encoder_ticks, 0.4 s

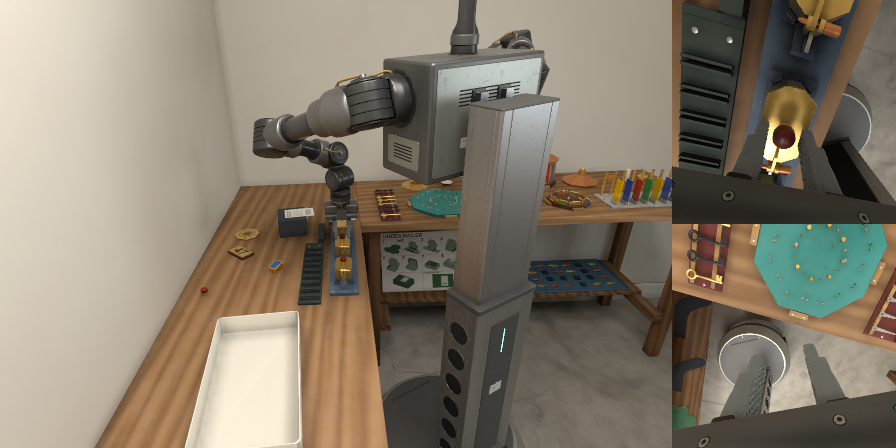R joints 105 50 -118 121 -71 0 -21, 440 -341 283, 0 0 -100, -1 -100 0, 40. L joints 71 22 -111 105 -67 -24 -36, 399 153 85, 0 0 -100, -47 -88 0, 31. Torso joints 902. Base. Camera -741 802 762, 79 -43 -43, -50 -87 -4
3247,2618,706,3420,1237,2052,1804,40,2855,2293,790,3245,1283,1774,1636,31,902,0,0,2048

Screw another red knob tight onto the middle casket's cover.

3247,2618,706,3420,1237,2052,1804,40,2821,2304,844,3241,1239,1754,2277,31,902,0,0,2048
